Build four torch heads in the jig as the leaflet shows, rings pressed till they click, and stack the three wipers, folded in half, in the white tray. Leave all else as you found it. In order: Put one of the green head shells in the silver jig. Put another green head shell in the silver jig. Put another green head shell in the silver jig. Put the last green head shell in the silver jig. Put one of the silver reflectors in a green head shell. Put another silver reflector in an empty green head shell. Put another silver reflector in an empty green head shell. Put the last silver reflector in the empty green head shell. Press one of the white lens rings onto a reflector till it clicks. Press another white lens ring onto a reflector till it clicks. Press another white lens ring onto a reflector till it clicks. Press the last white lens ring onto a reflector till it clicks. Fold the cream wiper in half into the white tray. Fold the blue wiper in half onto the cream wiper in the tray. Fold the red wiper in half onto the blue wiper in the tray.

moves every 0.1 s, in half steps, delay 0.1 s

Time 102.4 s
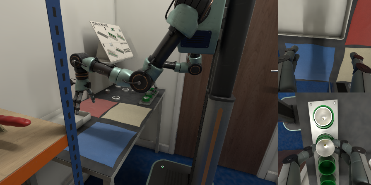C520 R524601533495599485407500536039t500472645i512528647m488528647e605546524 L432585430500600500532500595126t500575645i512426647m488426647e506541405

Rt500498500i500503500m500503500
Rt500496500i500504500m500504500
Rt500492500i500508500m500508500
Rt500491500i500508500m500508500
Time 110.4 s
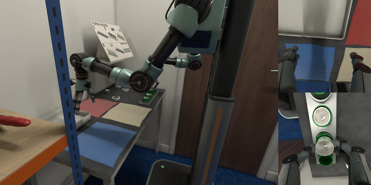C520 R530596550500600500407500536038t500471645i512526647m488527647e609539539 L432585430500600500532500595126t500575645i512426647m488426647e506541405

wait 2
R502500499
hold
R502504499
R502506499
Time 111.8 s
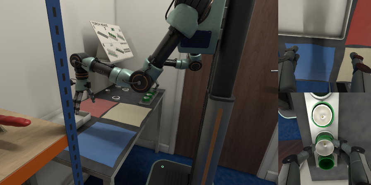C520 R530601550500600500407500536038t500471645i512526647m488527647e609540536 L432585430500600500532500595126t500575645i512426647m488426647e506541405

hold
hold
Rt500504499i500498499m500497499
Rt500501500i500499500m500499500
Rt500498500i500502500m500501500
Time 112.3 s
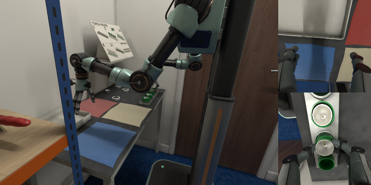C520 R530601550500600500407500536038t500471645i512526646m488527647e609541536 L432585430500600500532500595126t500575645i512426647m488426647e506541405

Rt500497500i500503500m500503500
Rt500496500i500504500m500504500
Rt500492500i500509500m500509500
Ri500510500m500509500
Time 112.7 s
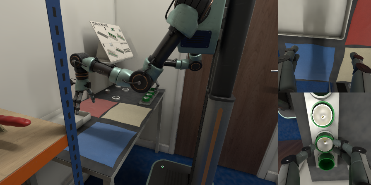C520 R530601550500600500407500536045t500468645i512529647m488530647e609541536 L432585430500600500532500595126t500575645i512426647m488426647e506541405

Ri500508500
hold
hold
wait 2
R498496499
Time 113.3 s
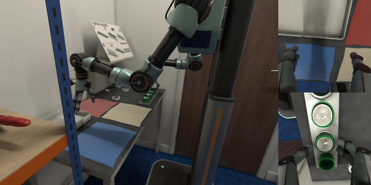C520 R530601550500600500407500536059t500461645i512538647m488538647e609541536 L432585430500600500532500595126t500575645i512426647m488426647e506541405

R496492501
R489486503498504501500
R482482504497508503500
R476484504495514503500
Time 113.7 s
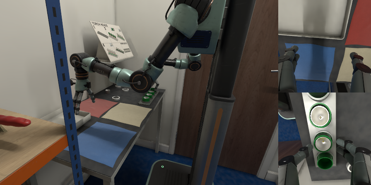C520 R528599551499600499408500538059t500461645i512538647m488538647e608541537 L432585430500600500532500595126t500575645i512426647m488426647e506541405

R470486502495520505500
R466490503494524507500
R465496501494528507500
R463498500494530509500
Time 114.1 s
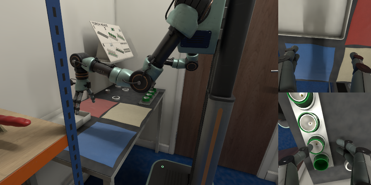C520 R521597552495600495415498552059t500461645i512538647m488538647e603541539 L432585430500600500532500595126t500575645i512426647m488426647e506541405

R463498500494532509500
R463498500494530509500
R463498500494530509500
R462498502494530509500
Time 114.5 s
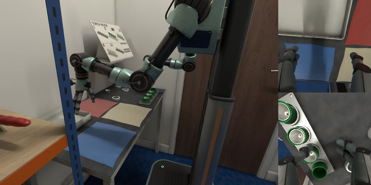C520 R513597552488599492429497571059t500461645i512538647m488538647e598543538 L432585430500600500532500595126t500575645i512426647m488426647e506541405

R463498500494530509500
R463498500494530509500
R465498501494530509500
R465498501494530509500
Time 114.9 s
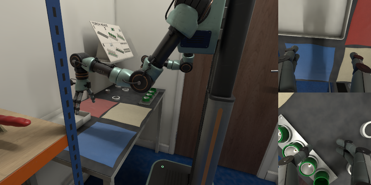C520 R504597552480597491447497585059t500461645i512538647m488538647e593544537 L432585430500600500532500595126t500575645i512426647m488426647e506541405

R463498500494532509500
R461500500495532509500
R463500498495528509500
R461502500497530512500
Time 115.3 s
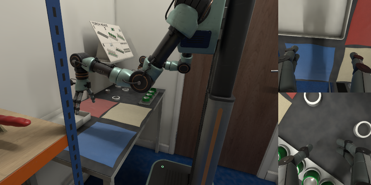C520 R495597552472595492469499595059t500461645i512538647m488538647e589546535 L432585430500600500532500595126t500575645i512426647m488426647e506541405

R458502501499530512500
R459504499501528513500
R457504499501528513500
R457506499501530513500
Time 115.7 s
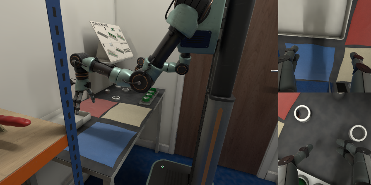C520 R486598553462593498490498600059t500461645i512538647m488538647e584548530 L432585430500600500532500595126t500575645i512426647m488426647e506541405

R457506499500530515500
R457506499502530515500
R457504499503530513500
R457504499501528513500
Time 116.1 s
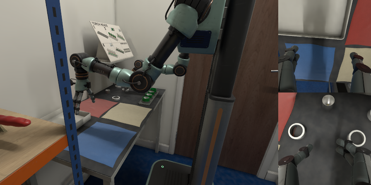C520 R475600553454588508513498599059t500461645i512538647m488538647e579550523 L432585430500600500532500595126t500575645i512426647m488426647e506541405

R456506501501526513500
R456508503501524511500
R455510505502518509500
R455510506500512506500
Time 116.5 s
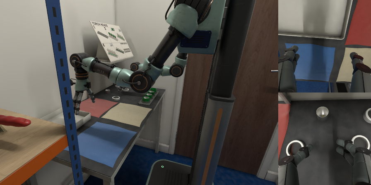C520 R465602554449584517532500595059t500461645i512538647m488538647e571550517 L432585430500600500532500595126t500575645i512426647m488426647e506541405

R454512510501506502500
R453514514502504501500
R457514513
R462512510
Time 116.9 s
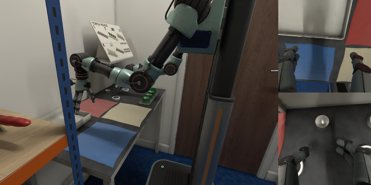C520 R454605556448583520536500593059t500461645i512538647m488538647e561548517 L432585430500600500532500595126t500575645i512426647m488426647e507541405

R469508508
R478504506
R489502503
R496500501
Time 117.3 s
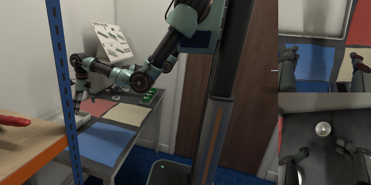C520 R448608558448583520536500593059t500461645i512538647m488538647e553545519 L432585430500600500532500595126t500575645i512426647m488426647e507541405

hold
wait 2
R500498500
R495500503
R488502505
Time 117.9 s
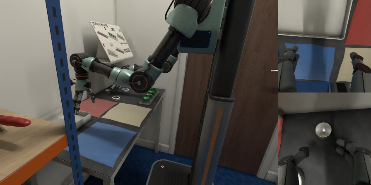C520 R447608558448583520536500593059t500461645i512538647m488538647e551544519 L432585430500600500532500595126t500575645i512426647m488426647e507541405

R481504507
R477504508
R475504508
R475504508
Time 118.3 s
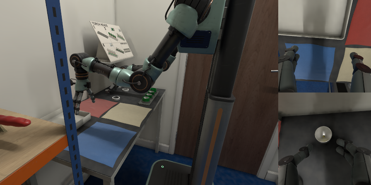C520 R443609560448583520536500593059t500461645i512538647m488538647e546541521 L432585430500600500532500595126t500575645i512426647m488426647e507541405

R477502508
R481500507
R486500505
R491498502
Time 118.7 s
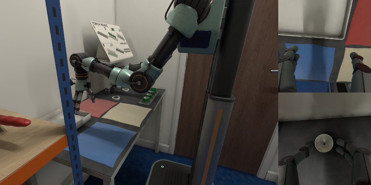C520 R438610562448583520536500593059t500461645i512538647m488538647e539536523 L432585430500600500532500595126t500575645i512426647m488426647e507541405

R496498501
hold
hold
hold
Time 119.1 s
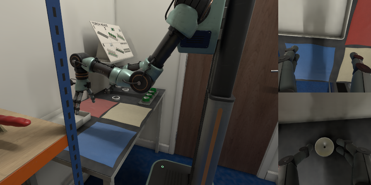C520 R436610562448583520536500593059t500461645i512538647m488538647e537534524 L432585430500600500532500595126t500575645i512426647m488426647e507541405

Rt500505500i500495500m500495500
hold
Rt500505500i500495500
Rt500505500i500495500m500495500
Rt500505500i500495500m500495500
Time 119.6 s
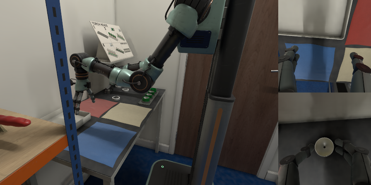C520 R436610562448583520536500593051t500466646i512533647m488535647e537534524 L432585430500600500532500595126t500575645i512426647m488426647e507541405

Rt500505500i500495500m500495500
Rt500505500i500495500m500495500
Rt500505500i500495500m500494500
Rt500501500i500499500
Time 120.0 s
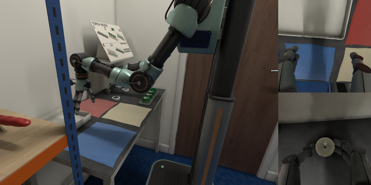C520 R436610562448583520536500593042t500471646i512529647m488532647e537534524 L432585430500600500532500595126t500575645i512426647m488426647e507541405

Rm500494500
Rt500499500m500494500
hold
Rm500497500
Rt500505499i500497499m500497499
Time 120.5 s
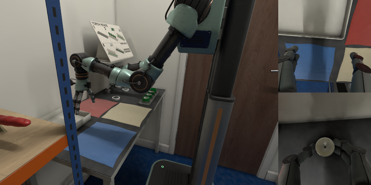C520 R436610562448583521536500593041t500470646i512529647m488529647e537535524 L432585430500600500532500595126t500575645i512426647m488426647e507541405

Rt500508498i500495499m500495498
R503498497
R505496497i500495499
R511494497t500505499
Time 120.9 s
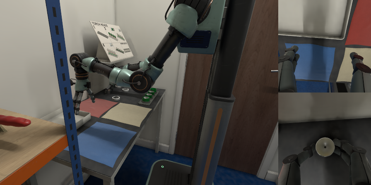C520 R436610562448583520536500593039t500472645i512528647m488528647e537535523 L432585430500600500532500595126t500575645i512426647m488426647e507541405

R522492496t500504499i500496499m500496499
R536490491
R547490486
R558492485
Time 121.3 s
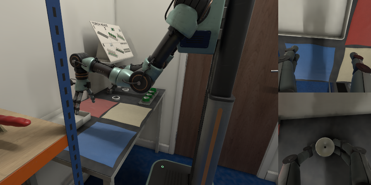C520 R442609561448583520536500593039t500472645i512528646m488528646e543539522 L432585430500600500532500595126t500575645i512426647m488426647e507541405

R567496483
R574498480t500505499
R576498481t500506498i500496499
R573496482500498500500m500495499
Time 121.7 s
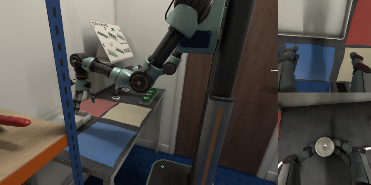C520 R457609557448583520536500593039t500472646i512528646m488528646e559547518 L432585430500600500532500595126t500575645i512426647m488426647e507541405

R573498482500496500500
R576498485500494500500t500506499
R578500486500492500500
R576500487500492500500
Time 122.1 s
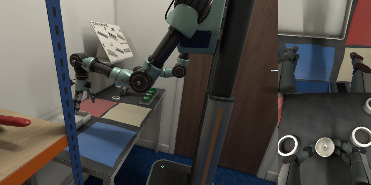C520 R473608553447583519533500594039t500472645i512528646m488528646e576551516 L432585430500600500532500595126t500575645i512426647m488426647e506541405

R570500488500492500500
R558502491500492500500t500504499i500497500m500497500
R548504492498494499500
R533504494499496502500
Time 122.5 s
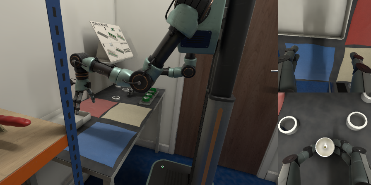C520 R487609551447583515527500596039t500472645i512528647m488528647e592550517 L432585430500600500532500595126t500575645i512426647m488426647e506541405

R519504497i500496499
R511506497500498500500
R505502497
R504500499
